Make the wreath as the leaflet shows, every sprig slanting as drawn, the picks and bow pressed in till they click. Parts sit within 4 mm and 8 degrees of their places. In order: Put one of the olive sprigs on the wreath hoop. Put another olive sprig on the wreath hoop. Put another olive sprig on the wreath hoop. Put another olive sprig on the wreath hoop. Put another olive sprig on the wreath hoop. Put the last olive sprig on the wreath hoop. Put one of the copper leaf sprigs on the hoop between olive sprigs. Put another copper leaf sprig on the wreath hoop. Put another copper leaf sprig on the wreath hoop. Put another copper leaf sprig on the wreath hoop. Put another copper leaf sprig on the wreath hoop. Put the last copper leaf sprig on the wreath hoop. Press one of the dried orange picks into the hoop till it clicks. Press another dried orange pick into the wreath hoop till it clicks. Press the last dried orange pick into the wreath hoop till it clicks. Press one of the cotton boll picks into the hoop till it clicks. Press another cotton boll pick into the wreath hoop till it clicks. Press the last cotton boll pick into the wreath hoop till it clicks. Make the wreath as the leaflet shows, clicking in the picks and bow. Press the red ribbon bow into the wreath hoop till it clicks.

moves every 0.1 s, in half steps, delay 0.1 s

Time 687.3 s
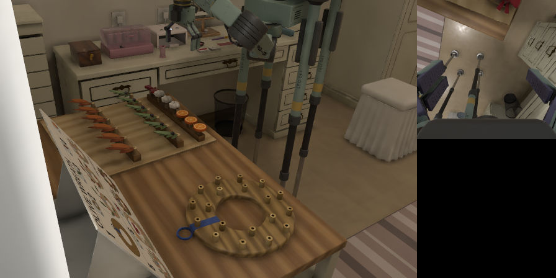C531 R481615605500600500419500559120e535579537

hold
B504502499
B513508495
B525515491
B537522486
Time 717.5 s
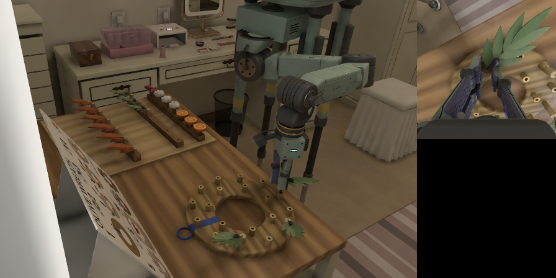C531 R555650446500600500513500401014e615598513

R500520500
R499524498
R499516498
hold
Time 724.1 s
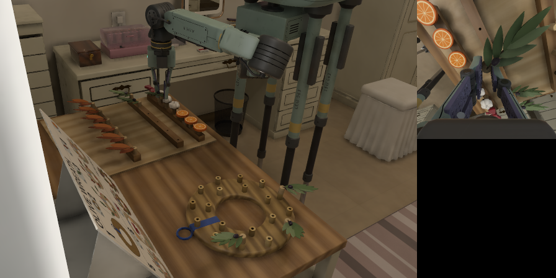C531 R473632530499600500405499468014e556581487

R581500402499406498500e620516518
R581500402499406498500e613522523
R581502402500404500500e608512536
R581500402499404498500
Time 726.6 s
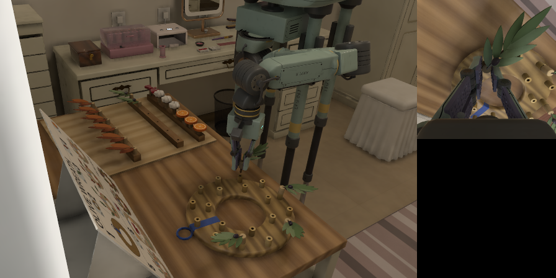C531 R531648461500600500592500462014e607588509

R500514500
R500516500
R500520500
R500522500
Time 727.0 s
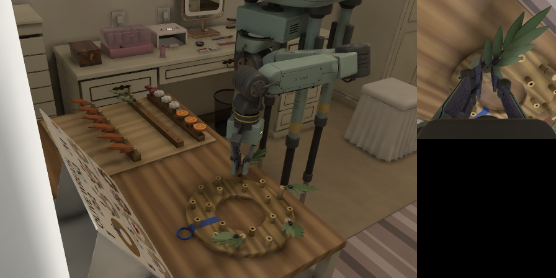C531 R531652461500600500592500462014e607589508

R501516502
hold
hold
R500502500502500499510
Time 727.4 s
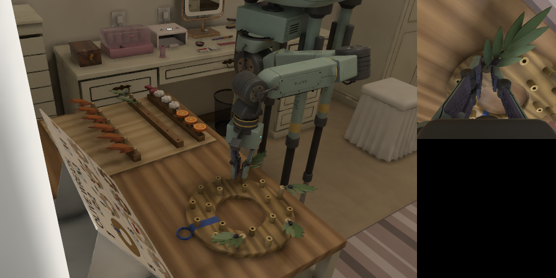C531 R531654461500600499592500462014e608590508

R500502500502500499503
R500492500
R500470500
R502440499
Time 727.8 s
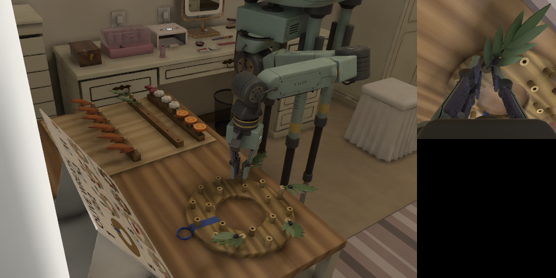C531 R531653461500600500592500462017e607589508

R502410499
R485408517501508502500
R461438548500524500500
R440474574500544500500
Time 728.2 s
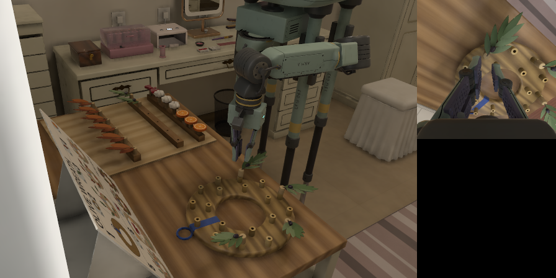C531 R529636464500600500591500458017e605582510

R426492589500566500500
R422498595502580499500
R419500598502584499500
R419502598502584499500
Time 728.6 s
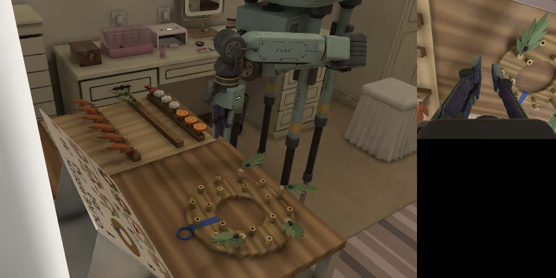C531 R513634482500600499560499420017e599582504

R421502597503584501500
R421502597503584501500
R419500598503584501500
R421500597501584502500
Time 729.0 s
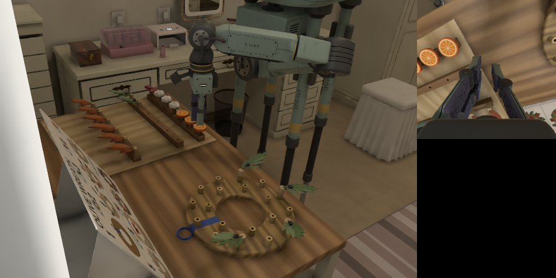C531 R497634503500600500502500400017e583583494

R419500598501584502500
R419502598502584499500
R419502598502584499500
R419500598501584502500
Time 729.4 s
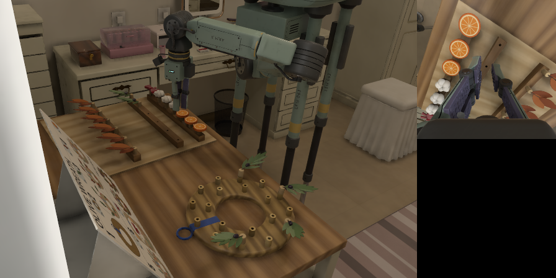C531 R480634524501600500444500417017e557584486

R419500598501584502500
R420500595503584501500
R419500598502586499500
R421504597501584502500
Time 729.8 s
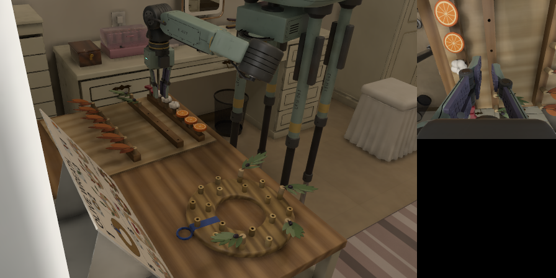C531 R463634544501600500406501465017e527585488

R421510597501584502500
R431520584501576502500
R452534556501560502500
R473532530501538502500
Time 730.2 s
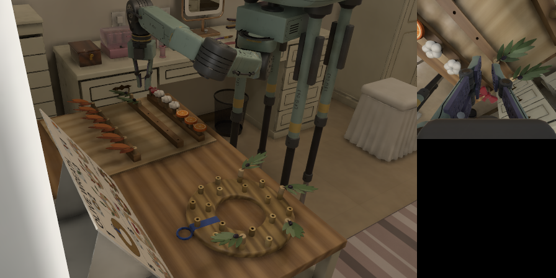C531 R448637563501600499402501522017e504589495

R487518512501518502500
hold
hold
hold
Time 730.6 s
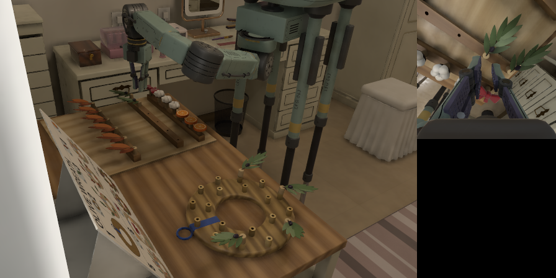C531 R446640566500600500406500534017e502591496

hold
R502536499500500500507
R503568501
R502570499
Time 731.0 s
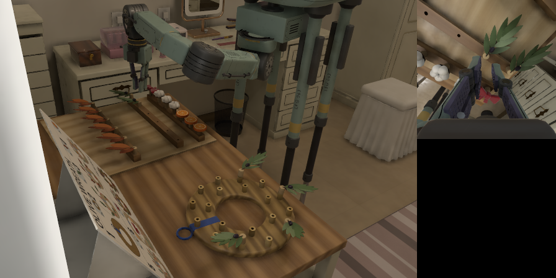C531 R446645566500600500406500534019e501594495

R502550499
R502532499
R500520500
R500508500
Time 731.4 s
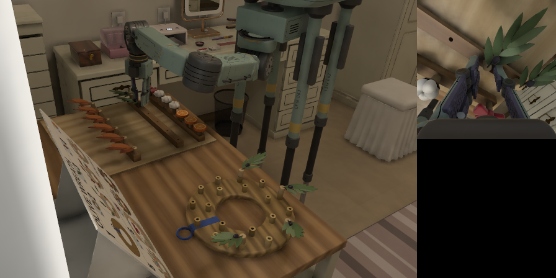C531 R446655566500600500406500534024e501598494

hold
R500500500
hold
R500500500500500500476
hold
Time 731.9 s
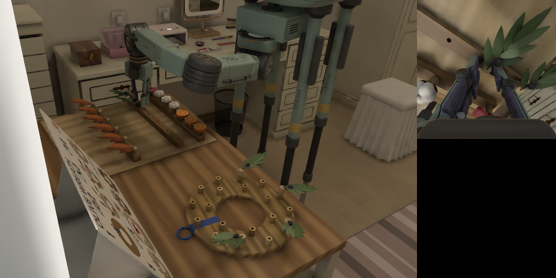C531 R446655566500600500406500534024e501598494

hold
hold
hold
hold
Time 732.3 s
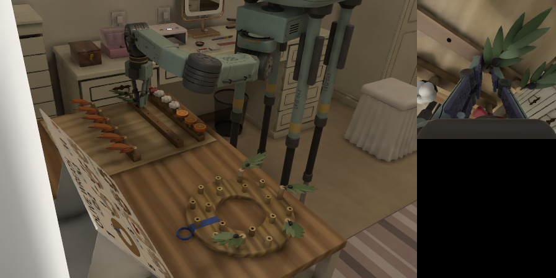C531 R446655566500600500406500534014e501598494

R500496500
R500478500
R500456500
R500432500
